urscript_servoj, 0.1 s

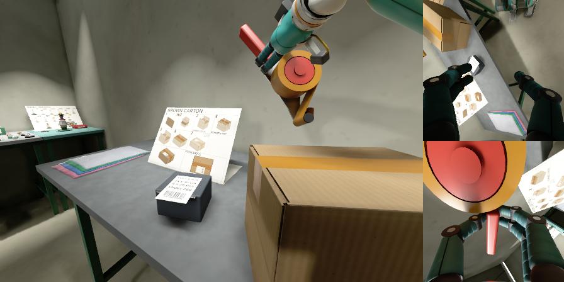R joints 58 71 -27 133 17 -94 -62, 545 -328 396, 93 -32 -20, 12 74 -66, 16, tips 0 -18 145, 12 17 145, -12 14 145. L joints 74 86 -37 106 126 -89 -44, 405 241 339, 0 -50 -87, -1 87 -50, 74, tips 0 46 146, 12 -45 146, -12 -45 146. Torso joints 477. Base. Head -21 14. Camera 197 -33 281, 91 -34 -24, -35 -94 0
servoj([1.0050, 1.2433, -0.4649, 2.3138, 0.2975, -1.6435, -1.0741]) # right
rq_move(222) # right
set_thumb([0.000, -0.018, 0.145]) # right
set_index([0.012, 0.017, 0.145]) # right
set_middle([-0.012, 0.014, 0.145]) # right
servoj([1.2973, 1.5037, -0.6427, 1.8538, 2.1914, -1.5493, -0.7668]) # left
rq_move(105) # left
set_thumb([0.000, 0.046, 0.146]) # left
set_index([0.012, -0.045, 0.146]) # left
set_middle([-0.012, -0.045, 0.146]) # left
set_torso([0.477])
set_base([0.000, 0.000, 0.0000])
set_head([-0.3579, 0.2387])

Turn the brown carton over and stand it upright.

servoj([1.0084, 1.2461, -0.4638, 2.3229, 0.3022, -1.6531, -1.0785]) # right
rq_move(252) # right
set_thumb([0.000, 0.004, 0.135]) # right
set_index([0.012, -0.003, 0.136]) # right
set_middle([-0.012, -0.003, 0.138]) # right
servoj([1.2924, 1.5119, -0.6395, 1.8606, 2.1965, -1.5471, -0.7686]) # left
set_thumb([0.000, 0.046, 0.145]) # left
set_base([0.021, -0.007, 0.0619])
